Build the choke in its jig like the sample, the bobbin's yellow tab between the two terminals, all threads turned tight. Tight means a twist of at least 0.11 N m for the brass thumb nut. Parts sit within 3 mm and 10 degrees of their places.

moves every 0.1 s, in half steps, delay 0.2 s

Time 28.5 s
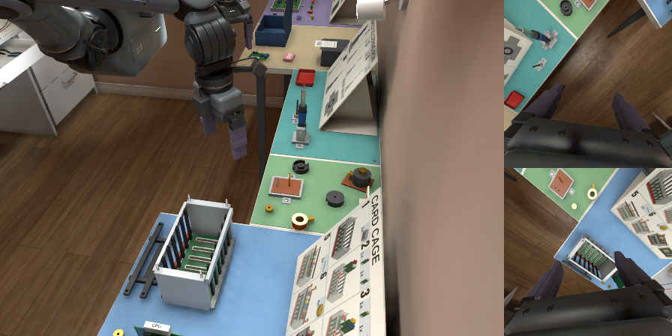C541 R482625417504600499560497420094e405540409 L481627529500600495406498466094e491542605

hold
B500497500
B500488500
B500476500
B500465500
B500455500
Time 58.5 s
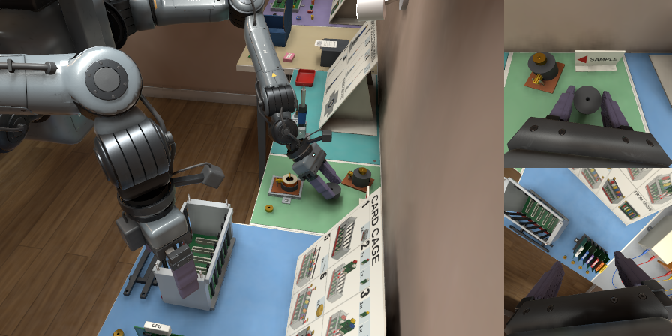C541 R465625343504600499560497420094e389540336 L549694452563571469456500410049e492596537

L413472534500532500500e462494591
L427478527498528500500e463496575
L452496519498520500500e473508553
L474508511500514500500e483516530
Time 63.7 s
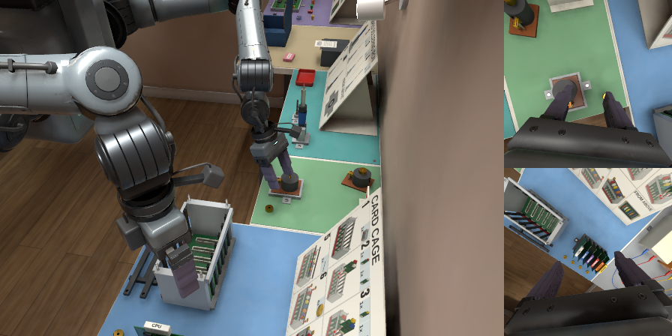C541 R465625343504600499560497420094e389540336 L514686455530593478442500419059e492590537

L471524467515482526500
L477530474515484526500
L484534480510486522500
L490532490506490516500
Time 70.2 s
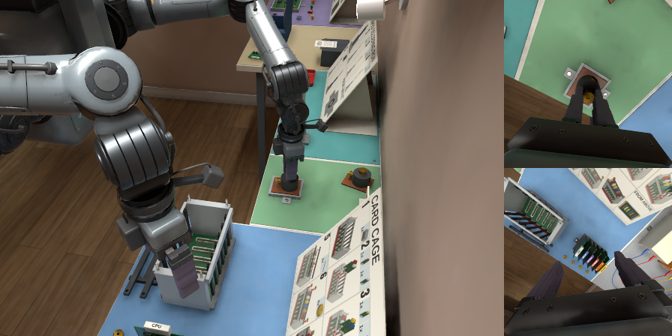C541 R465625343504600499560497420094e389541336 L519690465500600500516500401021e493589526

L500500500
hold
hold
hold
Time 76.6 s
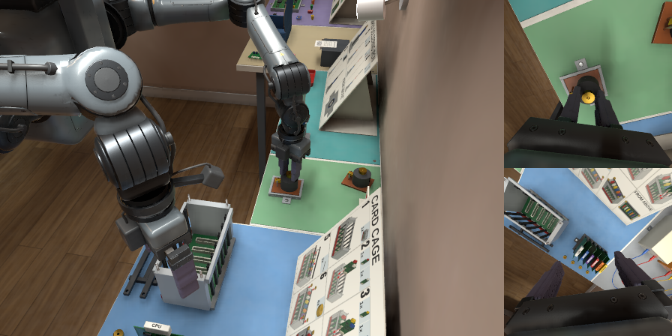C541 R465625343504600499560497420094e389541336 L520691465500600500576500435029e493593527

L500500500500394500500e500502500
L500500500500394500500e500500500
L500500500500394500500e502496500
L500500500500394500500e500500500
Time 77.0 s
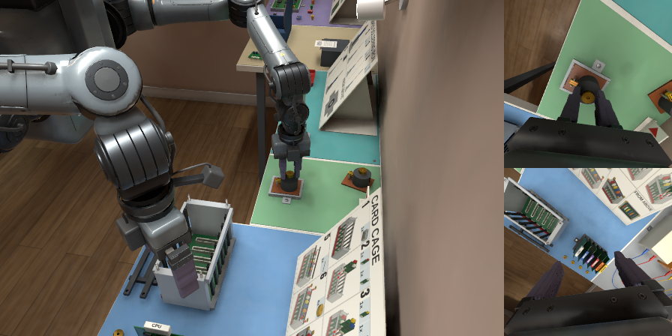C541 R465625343504600499560497420094e389540335 L520691465500600500599500510029e493593527

L502498498500394500500e500498498
L500500500500394500500
L500498500500402498486
L500502502500438500500e500510504
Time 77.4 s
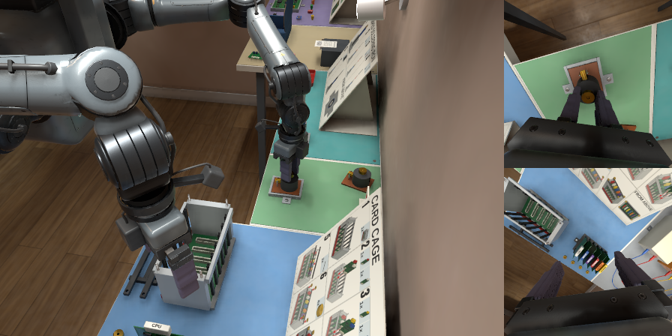C541 R465624343504600499560497420094e389541336 L520691465500600500553500585029e493593527

L500500500500478500500
hold
L500500500500510500500
L500500500500548500500
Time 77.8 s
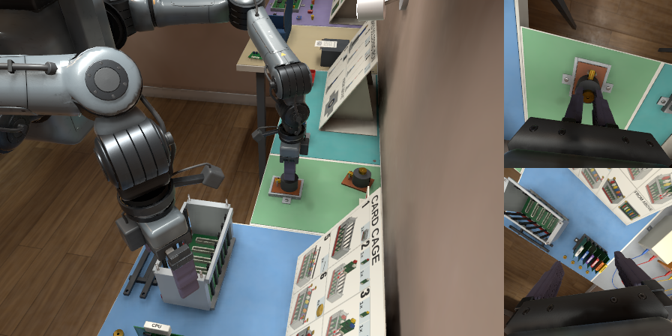C541 R465625343504600499560497420094e389541336 L520691465500600500518500598021e493595527

L500500500500586500493
L500500500500602500504e500474492
L500500500500606500500
L500500500500608500500
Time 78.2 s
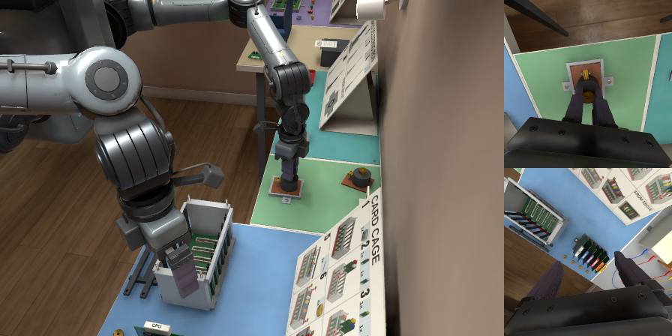C541 R465625343504600499560497420094e389541336 L520691465500600500559500581021e493594527

L500500500500608500500e500474490
L500500500500606500500
L500500500500606500500
L500500502500606500500e496470484
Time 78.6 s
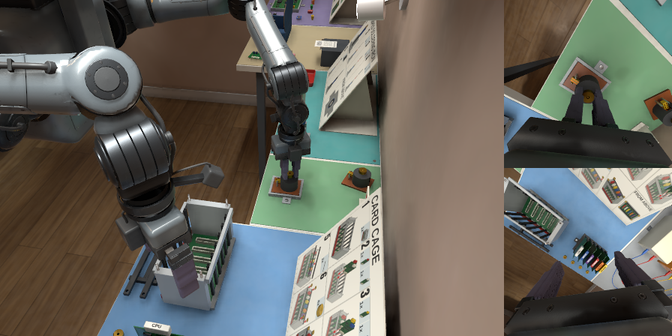C541 R465624343504600499560497420094e389540335 L520691465500600500599500512021e493588525

L500500502502608500500
L500500502502608500500e498488490
L502500500500606500500e500500500
L502500500500606500500e500500500
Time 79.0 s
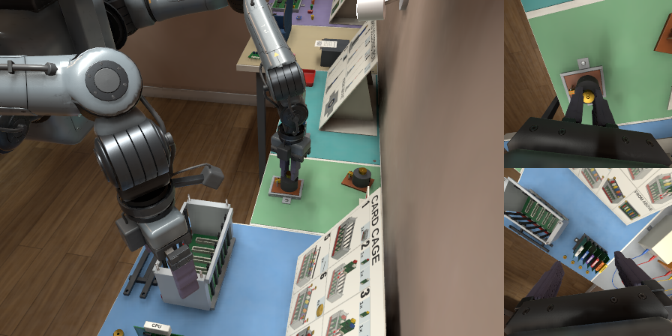C541 R465625343504600499560497420094e389541336 L519691465500600500577500436021e492582522

L500500500500606500500e500500500
L500500500500606500500e500500500
L500500500500608500500e500500500
L502500500500608500500e500500502
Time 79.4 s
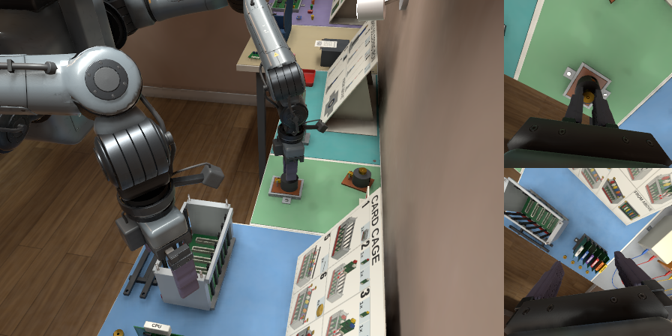C541 R465625343504600499560497420094e389541336 L520691465500600500507500400021e492581522

L502500500500606500500e500498498
L500500500500606500500e500500498
L500500500500608500500e500500498
L500500500500608500500e500500498
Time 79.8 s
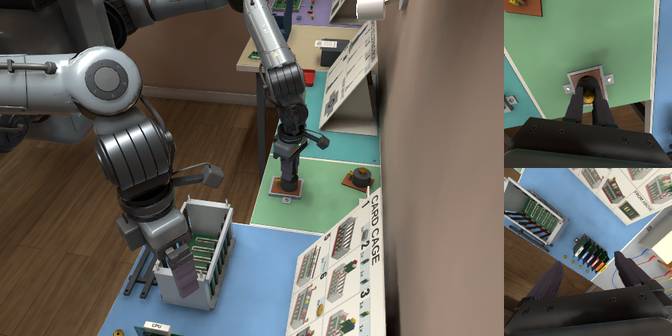C541 R465625343504600499560497420094e389541336 L520691465500600500432500427021e492581522

L500500500500606500500e500500498
L500500500500606500500e500500496
L500500500500608500500e500500498
L500500500500608500500e500498494
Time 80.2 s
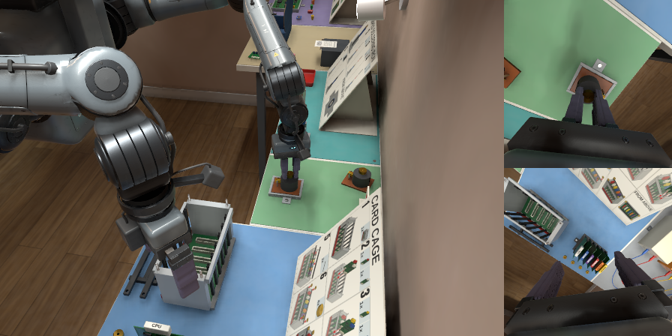C541 R465625343504600499560497420094e389541336 L520691465500600500400500500021e492581522

L500500500500606500500
L500500500502606500500
L500500500502600500510
L500500500500562500509
